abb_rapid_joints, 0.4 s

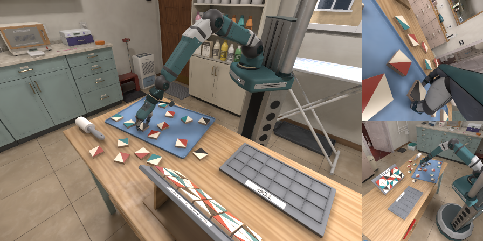R joints -22 58 80 1 -29, 708 255 21, 22 -23 -95, 71 70 0, 27, tips 15 18 124, 15 76 125, 6 44 67. Torso joints 630. Base. Camera 615 986 554, -12 -81 -58, -99 15 -1
MoveAbsJ [-21.8,57.9,80.2,1.3,-29.3], vmax, fine, tool0;
g_MoveTo 27.3;
Set_thumb [15.2,17.5,124.4];
Set_index [15.2,75.8,125.4];
Set_middle [6.1,43.9,67.0];
Set_torso [630.0];
Set_base [0.0,0.0,0.0];

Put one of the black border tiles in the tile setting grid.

MoveAbsJ [-20.9,58.5,77.5,6.3,-14.6], vmax, fine, tool0;
g_MoveTo 24.9;
Set_thumb [15.1,18.9,124.2];
Set_index [15.1,73.8,125.2];
Set_middle [6.2,43.9,68.4];
Set_base [-0.1,0.0,0.0];
